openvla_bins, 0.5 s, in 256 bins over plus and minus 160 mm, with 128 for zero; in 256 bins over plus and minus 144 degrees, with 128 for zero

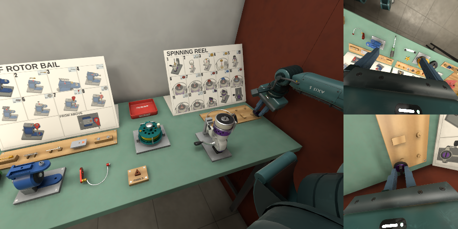R 406 -17 676, 2 56 83, -32 -78 54, 21. L -489 45 90, 0 79 62, -88 30 -38, 110. Base. Head -29 38. Camera 445, 0 -79 -62

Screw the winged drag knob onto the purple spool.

128 128 128 128 128 128 1 128 128 128 128 128 128 255 128 128 128 128 128
